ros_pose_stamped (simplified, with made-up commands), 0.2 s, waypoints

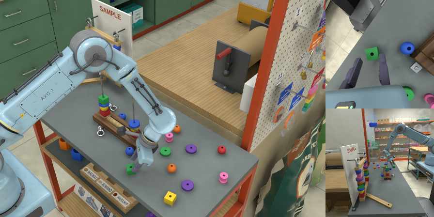R 471 -155 45, -39 31 -87, 62 78 0, 42. Camera -66 -765 963, 57 51 -65, 68 -73 2
pose: {position: {x: 0.4708, y: -0.1551, z: 0.0453}, orientation: {x: -0.319, y: -0.912, z: -0.084, w: 0.244}}
gripper: {position: 0.0417}

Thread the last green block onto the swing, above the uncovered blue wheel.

pose: {position: {x: 0.4652, y: -0.1514, z: 0.0243}, orientation: {x: -0.320, y: -0.912, z: -0.084, w: 0.243}}
